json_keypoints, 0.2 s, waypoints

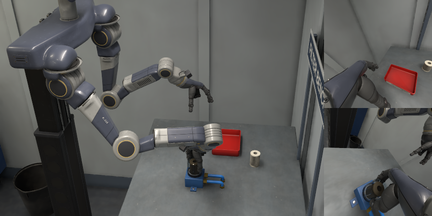R 491 -60 939, 0 0 -100, -56 83 0, 50, tips 15 14 124, 23 80 125, 6 78 125, -10 43 56, -22 42 51. L 472 233 1036, 28 -22 -93, -62 -78 0, 96, tips 15 12 123, 24 -105 124, 6 -106 125, -10 -40 66, -22 -39 60. Base. Camera 700 -1376 2014, -21 83 -52, 98 21 -5
{"right": {"points": [490.6, -60.8, 1059.4, 510.1, -89.5, 939.3, 470.9, -31.4, 939.5], "thumb": [14.9, 13.7, 124.3], "index": [23.3, 79.5, 125.3], "middle": [5.9, 78.2, 125.2], "ring": [-10.4, 43.2, 55.9], "little": [-22.0, 41.7, 51.0]}, "left": {"points": [438.1, 260.2, 1148.3, 435.4, 188.1, 1036.2, 507.7, 278.8, 1036.2], "thumb": [15.1, 12.3, 123.0], "index": [23.9, -105.4, 124.4], "middle": [6.0, -106.2, 125.3], "ring": [-10.0, -39.8, 66.1], "little": [-21.7, -39.0, 59.7]}, "base": [0.0, 0.0, 0.000]}

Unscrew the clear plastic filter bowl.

{"right": {"points": [489.2, -61.2, 1059.5, 510.1, -78.8, 939.5, 467.9, -43.3, 939.6], "thumb": [18.0, 46.1, 116.3], "index": [22.0, 61.5, 122.2], "middle": [6.1, 61.6, 120.2], "ring": [-10.7, 42.8, 55.3], "little": [-21.2, 40.8, 51.8]}, "left": {"points": [437.8, 260.1, 1148.4, 435.2, 188.1, 1036.3, 507.5, 278.8, 1036.4], "thumb": [15.0, 12.0, 123.1], "index": [23.1, -105.6, 124.2], "ring": [-10.0, -39.9, 66.1], "little": [-21.5, -39.0, 59.5]}, "base": [0.1, 0.0, 0.000]}
